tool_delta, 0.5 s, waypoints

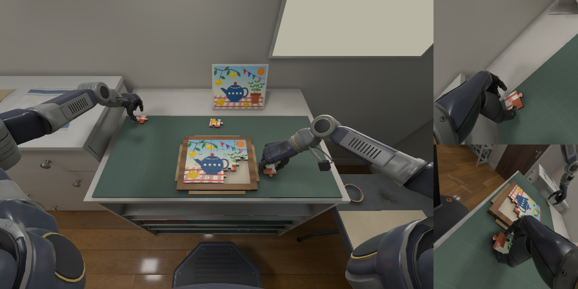R 199 582 309, -3 100 0, -100 -3 -6, 28, tips 15 17 124, 15 76 125, 7 43 69, -10 41 61, -22 40 55. L -357 557 574, 1 100 2, -16 3 -99, 32, tips 15 -14 125, 15 -79 125, 6 -43 74, -10 -40 66, -22 -39 59. Base. Head 0 54. Camera 606, 0 81 59, 100 0 0

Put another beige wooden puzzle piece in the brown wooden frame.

R499510466500500500485t500505499i500495500m500500500r500500500l500500500 Lt500500499i500500500m500500500r500500500l500500500 B500500500
